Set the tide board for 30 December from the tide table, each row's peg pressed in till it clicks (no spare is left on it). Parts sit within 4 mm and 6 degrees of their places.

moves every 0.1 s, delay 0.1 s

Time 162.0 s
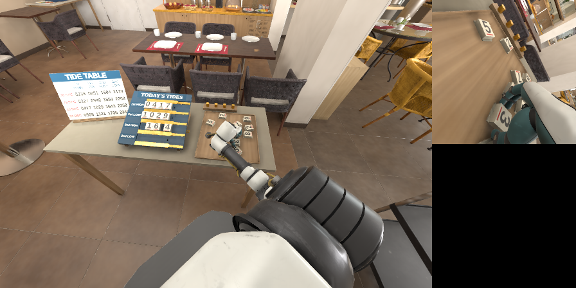C551 R528661388534594497509500600046t515516624i523577625m506578625r490540566l478539560e549623295 E460550

Ri500501501
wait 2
R500499498t500505500i500495500m500496500
hold
R500499498m500496501
Rt500503500i501495500m500496500
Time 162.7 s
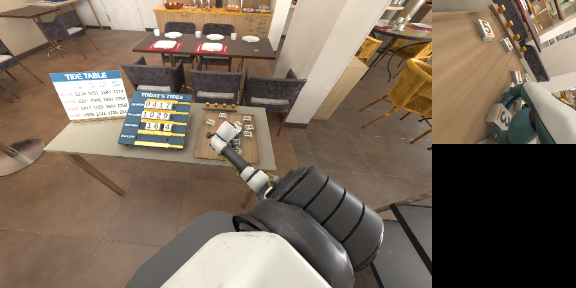C551 R528660387534594497509500600039t515520624i523574625m506574625r490540566l478539560e550623295 E460550

Rt500498500m500495500
Rt500503500i500498500m500499499r500500499l501500499
Rt500508499i499497499m500498499r500500497l501501498
Rt501513498i499496499m500498499l501500497
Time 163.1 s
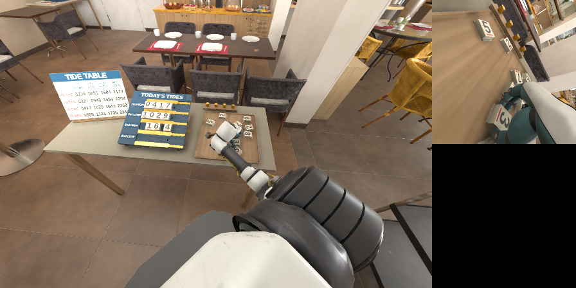C551 R528660387534594497509500600038t515519624i524572626m506572625r490540566l479539560e550623295 E460550

R500495499r500500497
R500490499t501509499i500495499m500495499r500500497l501500497
R499480500t501507499m500496499r500500497
R496473500500498499500r500500497l501500498
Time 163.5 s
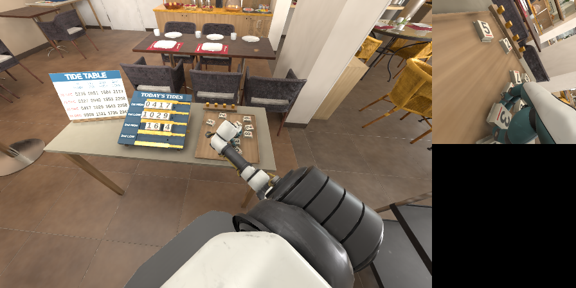C551 R528658387534594497509500600036t515521624i524572625m507572625r490540562l479539556e550622295 E460550

R486470500500493498500r500500497l500500498
R474471499500486496500l500500498
R457476499500476493500
R443480500501468491500r500501498l500501498
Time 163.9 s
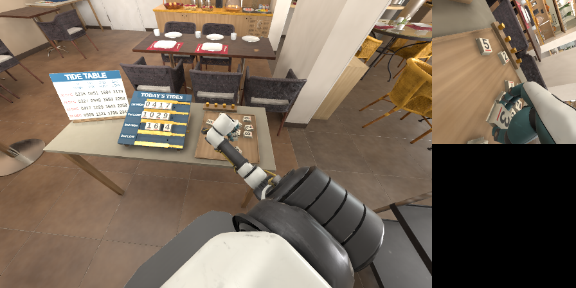C551 R521647387537593502495500600036t515521624i524572625m507572625r490540559l479539554e547622297 E460550

R433483500503462490500
R429484500505459490500t500510498
R429486500506458490500t501511498i499494499m499495499r499501499l500501499
R428487500508457490500
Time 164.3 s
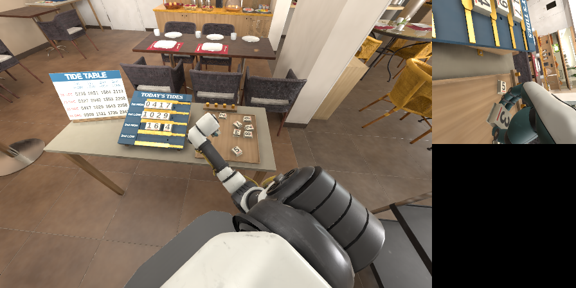C551 R495641389543586527446500584036t515521624i524572625m507572625r491541558l479540552e528626293 E460550

R429488500510457492500r499501499l500501499
R431489500510457494500r500501499l500501499
R438493500510461496500
R446496500510466497500
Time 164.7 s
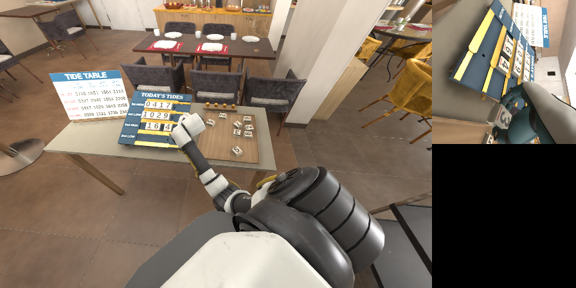C551 R466636391526576559408501540036t516521624i523572625m506572625r490542556l478542551e513625290 E460550

R461499499508476499500
R476500499505485500500
R489501499502492501500
R496500499t500507499i500496499m500497499r500501500
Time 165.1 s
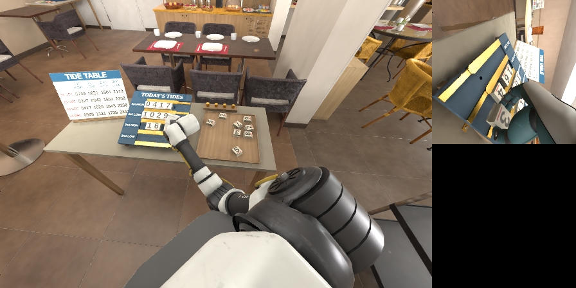C551 R451636391508570571401500511036t516521624i523572625m506572625r490542556l478542551e507623291 E460550

hold
hold
Rt500508499
R501501499
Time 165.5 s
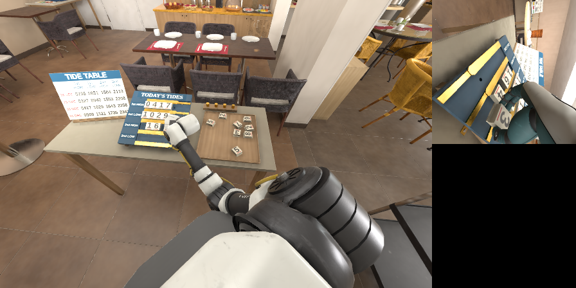C551 R450636391506570571400500509036t515521624i524572625m506572625r490543556l478542551e507623291 E460550

R502506501501500499500
R503510503
R503513504
R502512504
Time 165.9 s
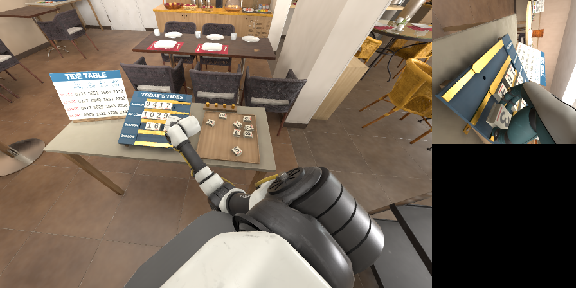C551 R451639393507569572400500509036t515521624i524572625m506572625r490543556l478542551e508624291 E460550

R501510503
R500506502
R499503499
R499501498499500499500
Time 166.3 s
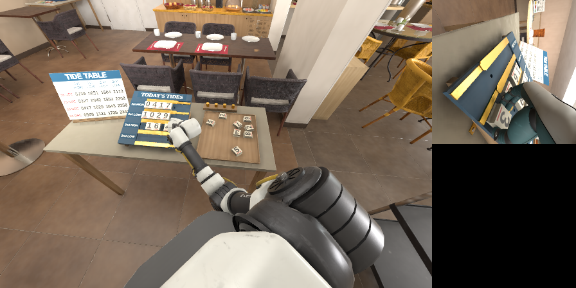C551 R451644394507569572400501509036t515521624i524572625m506572625r490543556l478542551e510624292 E460550

R498501497497500500500
R498501499495500500500
R498501501492500501500
R495501501491499501500t502510498
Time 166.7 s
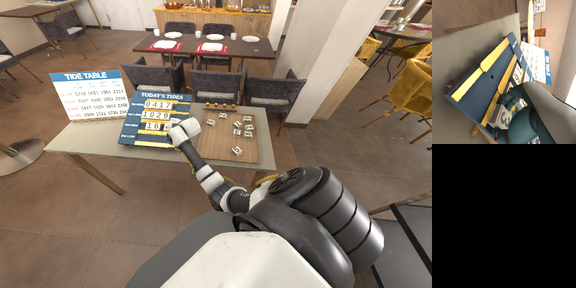C551 R451645394507572569400501509036t514521624i523572625m506572625r490543556l478542551e509623293 E460550

R490501501t502511498i499496500
R484501501t502513497m500496499
R479501501
R475501502
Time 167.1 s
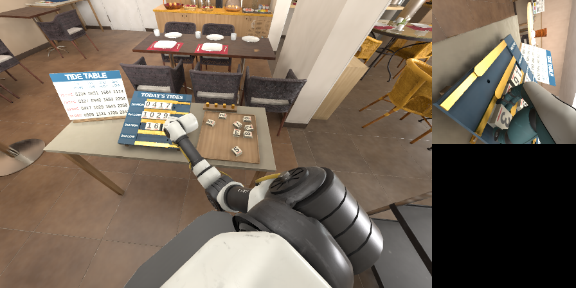C551 R446645395506577564400500508036t514521624i523571625m506572625r490543556l478542551e506621297 E460550

R470500502501500499500t502512498i500495499
R471499501
R478498501
R486498500
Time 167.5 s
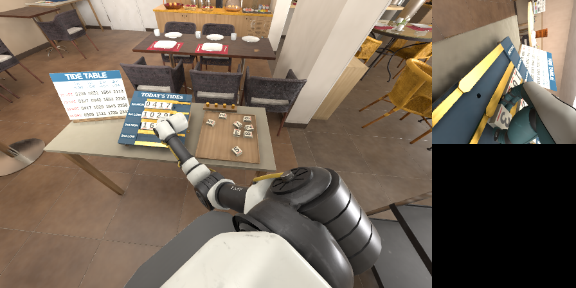C551 R436645396506576564400501508036t515521624i523571625m506572625r490543556l478542551e497617298 E460550

hold
Rt501510498i500496499m500497499
Rt501508499i500497500m501498500
hold
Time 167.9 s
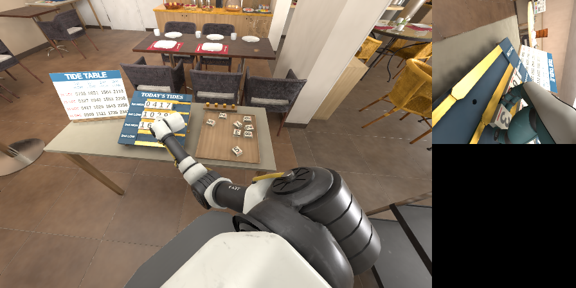C551 R434645396506576564400501509036t515521624i523572625m506572625r490543556l478542551e495615298 E460550

Rt501506499i500497500m500498500
Rt500502500i500499500m499499500
R501499499500500501500t500499500i500501500m499501500
R502498499500499504500t500497500i500503500m500503500
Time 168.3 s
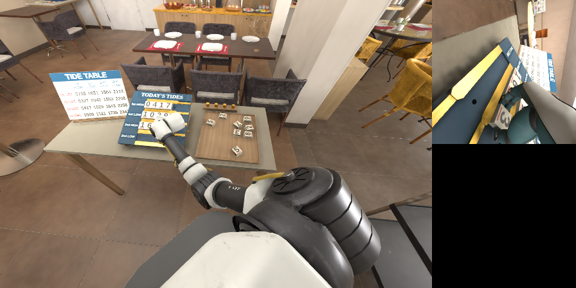C551 R434645396506576564400501508037t515520624i523572626m506573626r490543556l478542551e495615298 E460550

R503496499501498508500t500495500i500505500m500505500
R504494499502496513500t500494500i500506500m500506500r500499502l500498504
R503492499502494516500t500496500r500498506l500499503
R499493500501494515500r500499504l501498506
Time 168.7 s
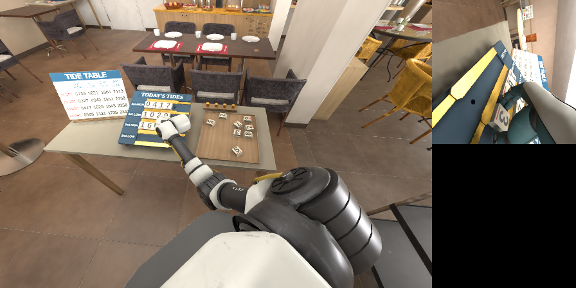C551 R435644396494575565401488504048t515515624i523578626m506578626r490542557l478541552e500617298 E460550

R493495500501496511500r500499503l501499503
R487497500500498507500r500500502l500500502
R484498500500499504500l500500502
R485497500r500500502
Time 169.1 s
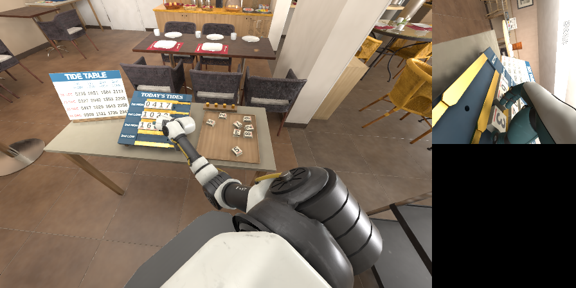C551 R431642396480573565403474500049t515514624i523577625m506580626r490541562l478540556e504619299 E460550

R489498499r500500502
R496497499r500500502l500500502
R501496498500500501500r500500502
R502493497
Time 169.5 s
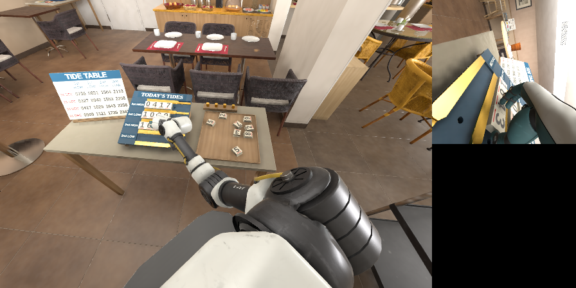C551 R427642397479573565404473499050t515514624i523579626m506580626r490541564l478539559e501617299 E460550

R501489495r500499501
R502483494r500499501
R506478493499502499500
R519478495497506499500
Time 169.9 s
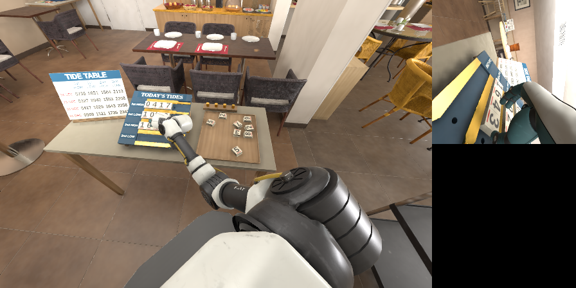C551 R428637395479573565404472499050t515514624i523579626m506580626r490540566l478540559e502618298 E460550

R533482499494510499500
R550492506491514499500
R562498511489518499500
R569504513488520499500
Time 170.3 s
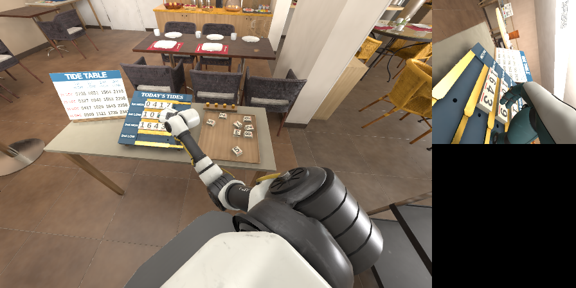C551 R444633396489579560405474517050t515514624i523579626m506580626r490540566l478540559e508620298 E460550

R572505514487521499500
R571507514487521500500
R571507514488522501500
R571509514488522502500
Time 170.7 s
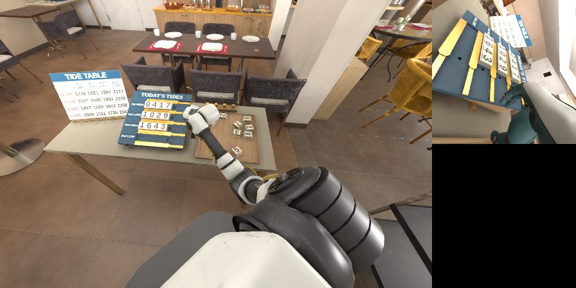C551 R473636401505589546414481548050t515514624i523579626m506580626r490540566l478540559e526621303 E460550

R571509514488521503500
R571510514488521504500
R572511514489521505500
R572512514489521505500
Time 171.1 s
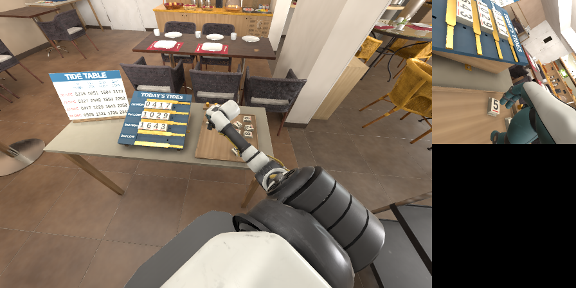C551 R502641407511596527433487573050t515514624i523579626m506580626r490540566l478540559e549615308 E460550

R572512514489521506500
R571512514490521507500
R571513514491521507500
R566512513492519507500
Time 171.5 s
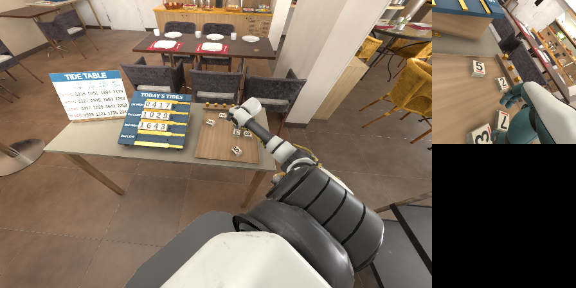C551 R531647412508599510458494591050t515514624i523579626m506580626r490540566l478540559e569603312 E460550

R556509511494516506500
R541505507496512504500
R526503503498508502500
R512500501499504501500
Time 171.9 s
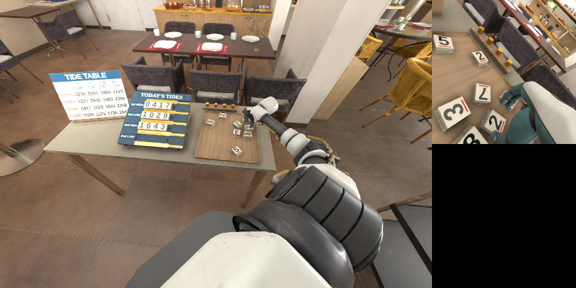C551 R552651416501600501478500598050t515514624i523579626m506580626r490540566l478540559e577594314 E460550

hold
hold
hold
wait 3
R499498498
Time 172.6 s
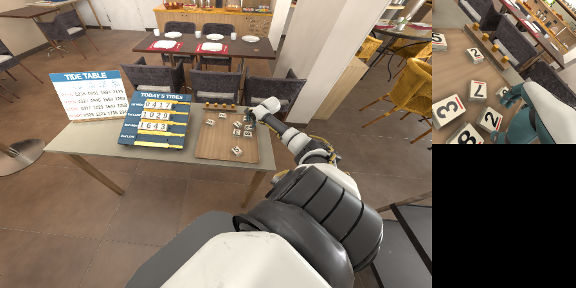C551 R554651416500600500480500598050t515514624i523579626m506580626r490540566l478540559e577593314 E460550

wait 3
R500501499t500503500i500498500m500498499
R500504499t501508500i500496500m500496499r500500498l501500499
R500509499t500503500i500499500m500498500r499500500l501500500
R500512499t500506499i500497499m500496499r500500499l501500499
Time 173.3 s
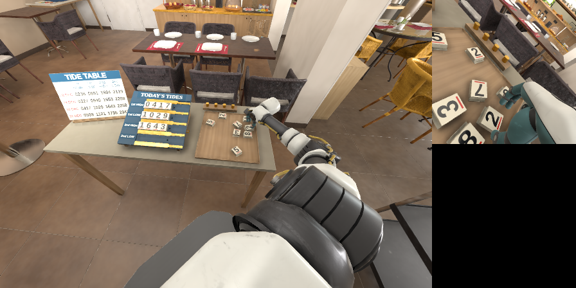C551 R554653416500600500480500598046t515516624i523578626m506578625r490540566l478540559e577594314 E460550

R500514499t500497500i500501500m500501500r500500501l500500501
R500513499t500497500
R499509499
R499506499
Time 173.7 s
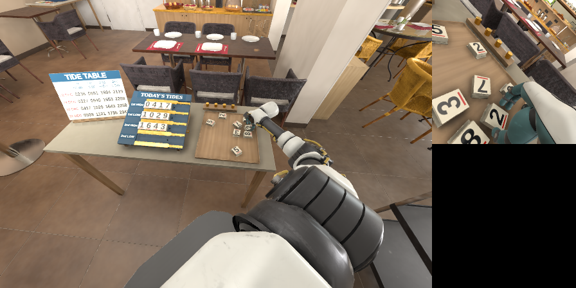C551 R554658417500600500480500598044t515518624i523577625m506577625r490540566l479539559e573597314 E460550

hold
R500499498
R500498498
hold
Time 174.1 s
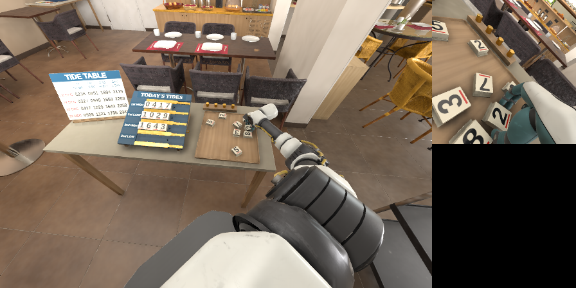C551 R554660417500600500480500598046t515516624i523577626m506578625r490540566l479540560e572598314 E460550

hold
Rt500505500i500495500m500496500
R499498498
R500498497t500505500i500494500m500496500
Rt500504500i500495500m500496500
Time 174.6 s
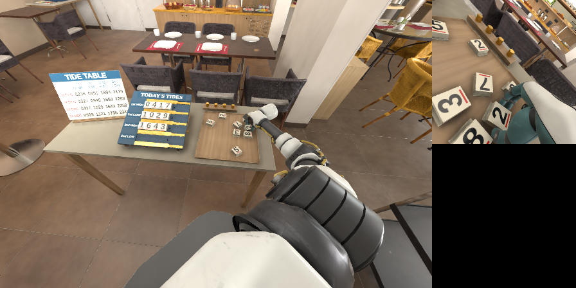C551 R554660416500600500480500598040t515519624i523574626m506575625r490540566l479540560e572598314 E460550

Rt500499500i500499500m500496500
R499498499t500502500i500498500m501500500
Rt500508499i500496499m500499500r500500498l500500498
Rt501513498i500494499m500498499r500500497
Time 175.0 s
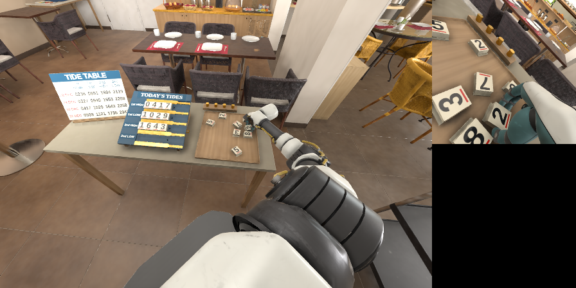C551 R554660416500600500480500598038t515519624i524572626m506572625r490540566l479540560e573598314 E460550

R500494499m500496499l501500497
R500489499500501501500t501512498i499493499m500494499r500500497
R499480498500502501500r500500497l501501498
R495474496500504501500t502512498l500500498
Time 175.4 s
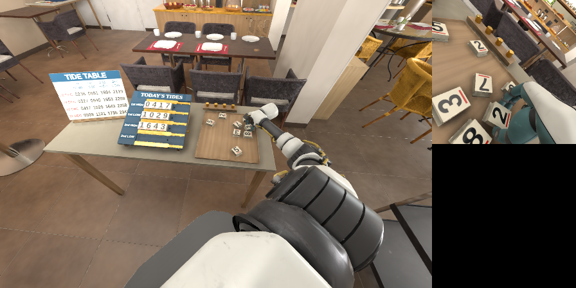C551 R554659416500600500481500598036t515521624i524572626m506573625r490540563l479540557e574597314 E460550

R486472492499508502500i499493498r500500497l500500498
R477474488498514503500
R465481482499523505500r500501497l500501498
R457487478500531507500
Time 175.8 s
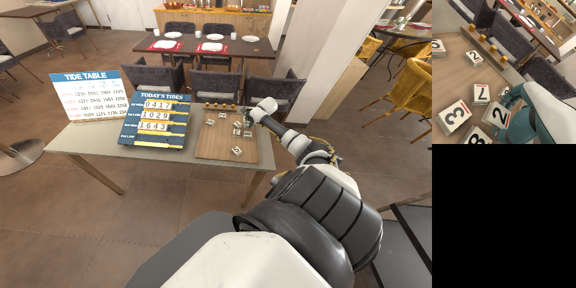C551 R549649414497600499492501600036t515521624i524571625m506572625r490540560l479540555e578593313 E460550

R450490476502537508500
R448488475504540509500r500501498l500501498
R446489474505541509500
R447490474506541509500
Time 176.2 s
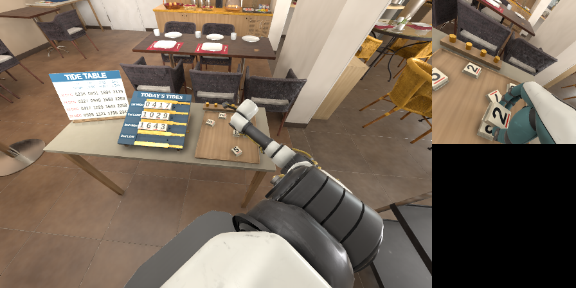C551 R530645405487599505539500592036t516521624i524571625m506572625r490541558l478541553e566608308 E460550

R446491474506541508500m500495498r499501499
R445492473507541507500
R442493472507542505500
R439493470508543504500
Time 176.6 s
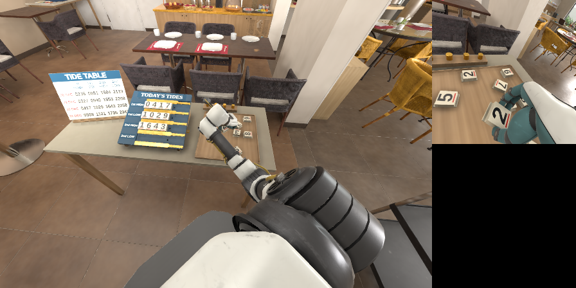C551 R510641396484596523583500556035t516521624i524571625m506572625r490542556l478542551e533621303 E460550

R440491471508539503500
R446490474508533501500
R461490480507524500500
R476492487505516500500
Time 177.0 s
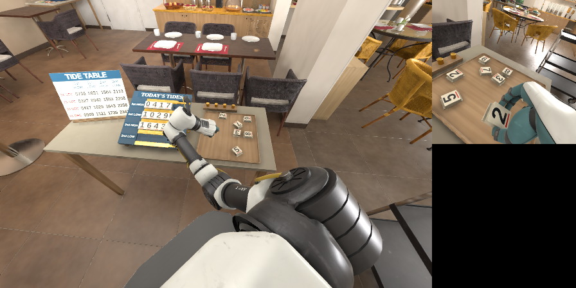C551 R488638385498592540600500505035t516521625i524571625m507572625r490542556l478542551e501618298 E460550

R489495493502508500500
hold
hold
hold
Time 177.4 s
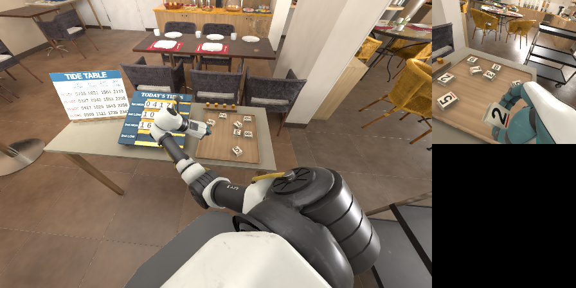C551 R481636382504590543600500490035t516521625i524571625m507572625r490542556l478542551e493614298 E460550

hold
hold
R501499499
hold
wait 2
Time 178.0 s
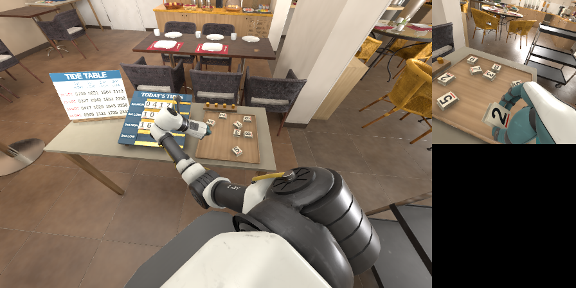C551 R482637382504590543600500491035t516521625i524571625m507572625r490542556l478542551e494614298 E460550

B501501500
B506506500
B516515499
B527524499
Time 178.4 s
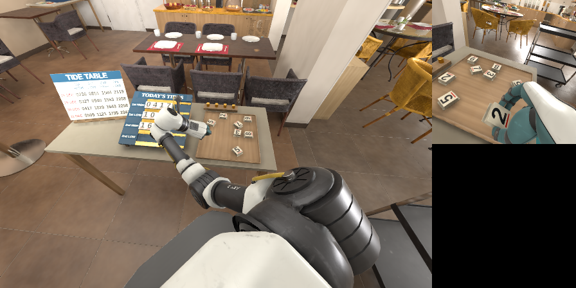C551 R481636382504590543600500491035t516521625i524571625m507572625r490542556l478542551e493614298 E460550

B534531499
B537534499
B535532499
B529526499
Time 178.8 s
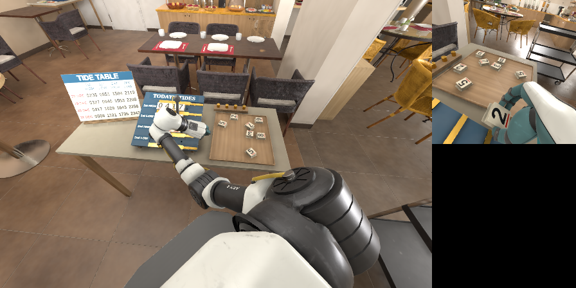C551 R481636382504590543600500491035t516521625i524571625m507572625r490542556l478542551e496614297 E460550

B519517500
B507507500
hold
hold
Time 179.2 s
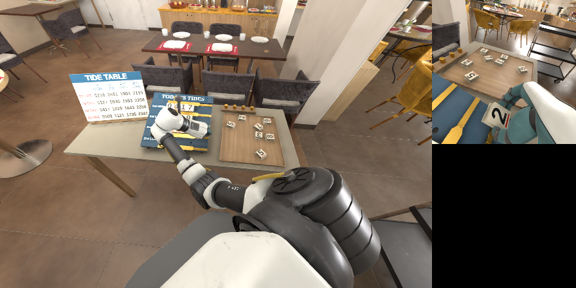C551 R483636382505590543600500490035t516521625i524571625m507572625r490542556l478542551e496615297 E460550

hold
hold
hold
hold
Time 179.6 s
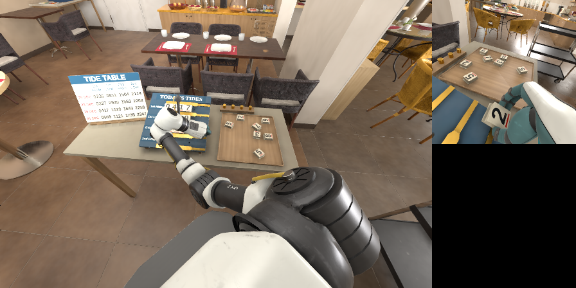C551 R481637382504590543600500491035t516521625i524571625m507572625r490542556l478542551e493614298 E460550

hold
hold
hold
hold
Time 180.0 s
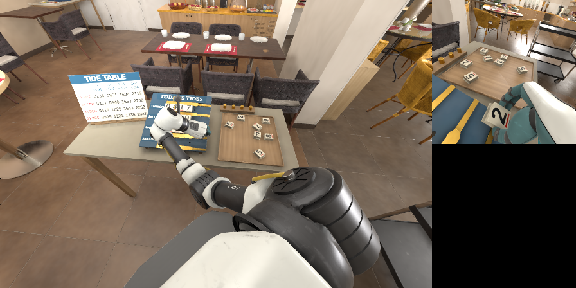C551 R482637382504590543600500491035t516521625i524571625m507572625r490542556l478542551e493614298 E460550

R499501496
R499504492501500500500
R499509485502501500500i500494499r500501500
R498513481
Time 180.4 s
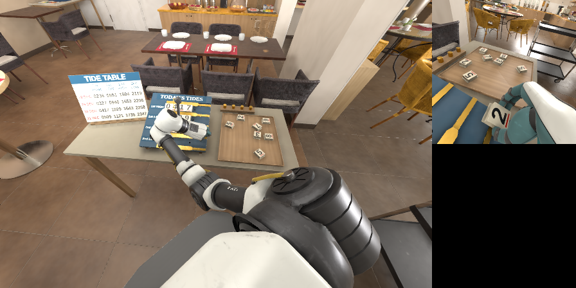C551 R481638381504590544600500490035t516521625i524571625m507572625r490542556l478542551e494615297 E460550

R498517481502501501500
R498517485
R499516491
R500514496
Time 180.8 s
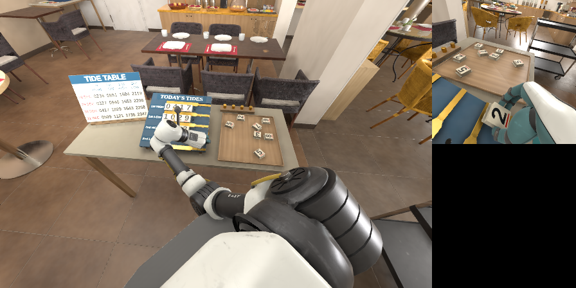C551 R481645374504589546599501489035t516521625i524571625m507572625r490543556l478542551e494619290 E460550

R500510499
R500505500
R500503500
R499501498
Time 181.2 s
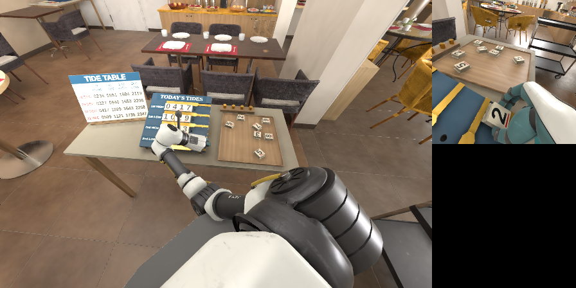C551 R481649374504589546599501489035t516521625i524571625m507572625r490543556l478542551e495619289 E460550

R498501497499500500500
R498501498496500501500
R498502500493500501500
R496502502491500501500
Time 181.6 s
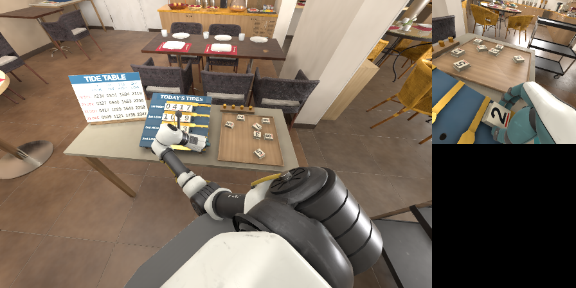C551 R480650374504590543599501489035t516521625i525571625m507572625r490543556l478542551e495619290 E460550

R491502501493500501500
R487502501
R482502501
R477501502
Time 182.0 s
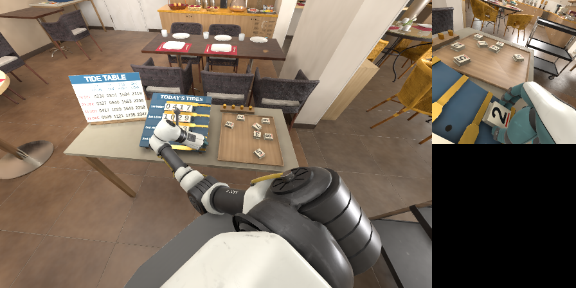C551 R477650375503593536599501489035t516522624i525572625m507572625r490543556l478542551e492616294 E460550

R471501502
R469500502500500500500
R474499501
R481499500
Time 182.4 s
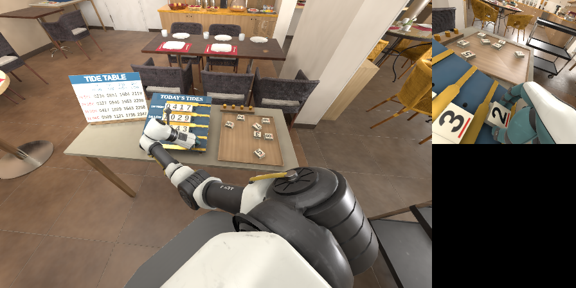C551 R466650376504593536599500489035t516522624i524572625m507572625r490543556l478542551e485610296 E460550

R491499500
R497499499
hold
hold
Rt500506499i499497500m499497500
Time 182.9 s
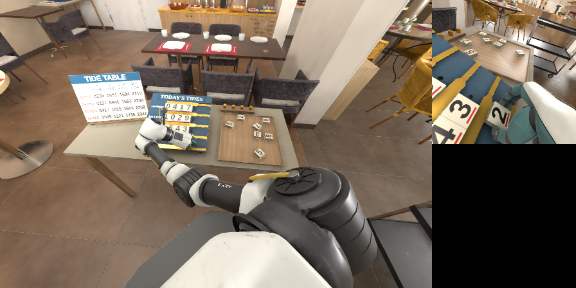C551 R463650376503593536599501489036t516521624i524572625m507573625r490543556l478542551e482607298 E460550

R500499499t499500500i500499500m500499500
R501495498t500498500i500502500m500502500
R501491496t500496500i500504500m500504500
R501483494500499500500t500492500i500509500m500509500r500499502l500499501
R502477493500497500500m500507500r500499504l500498504
R509475496499491501500t499495500m500504500l500499503
